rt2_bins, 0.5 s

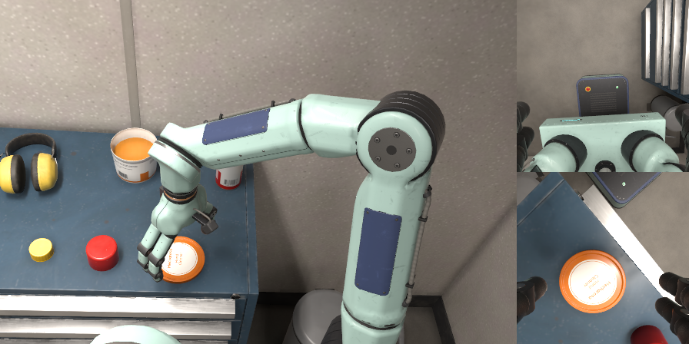R 360 -482 98, 0 1 -100, 70 72 0, 123, tips 0 -74 177, 15 72 178, -15 72 178. L 368 -15 358, 0 0 -100, 0 -100 0, 152, tips 0 92 177, 15 -91 178, -15 -91 178. Camera 328 93 1000, -11 -65 -75, -99 4 12

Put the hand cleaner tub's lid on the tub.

0 133 116 108 129 128 112 42 128 128 128 128 128 128 128 128 128 128 128 128 128 128 128 0 128 128 128 128 128 128 128 128 128
